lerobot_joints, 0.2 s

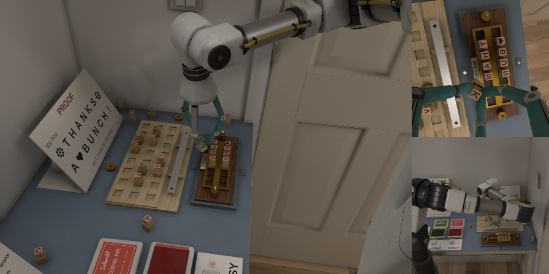R joints 53 64 -75 123 66 -90 -104, 429 -317 117, -7 -11 -99, -95 30 3, 9, tips 0 -19 200, 5 4 199, -5 4 199. Torso joints 488. Base. Camera 117 277 691, 35 -68 -64, -87 -49 5
{"j1.pos": 52.8, "j2.pos": 63.6, "j3.pos": -75.3, "j4.pos": 123.4, "j5.pos": 66.0, "j6.pos": -90.5, "j7.pos": -103.5, "grip.pos": 5, "thumb_x.pos": 0.0, "thumb_y.pos": -18.6, "thumb_z.pos": 199.7, "index_x.pos": 5.1, "index_y.pos": 4.5, "index_z.pos": 198.8, "middle_x.pos": -5.5, "middle_y.pos": 4.2, "middle_z.pos": 199.3, "t1.pos": 488.0, "forward.pos": 0.0, "left.pos": 0.0, "turn_left.pos": 0.0}

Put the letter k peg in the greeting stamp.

{"j1.pos": 52.9, "j2.pos": 65.4, "j3.pos": -78.2, "j4.pos": 126.8, "j5.pos": 65.0, "j6.pos": -89.3, "j7.pos": -130.7, "grip.pos": 0, "thumb_x.pos": 0.0, "thumb_y.pos": -6.6, "thumb_z.pos": 196.3, "index_x.pos": -2.0, "index_y.pos": -5.0, "index_z.pos": 194.5, "middle_x.pos": 0.0, "middle_y.pos": -3.0, "middle_z.pos": 196.6, "t1.pos": 488.0, "forward.pos": 0.1, "left.pos": -0.1, "turn_left.pos": 0.0}
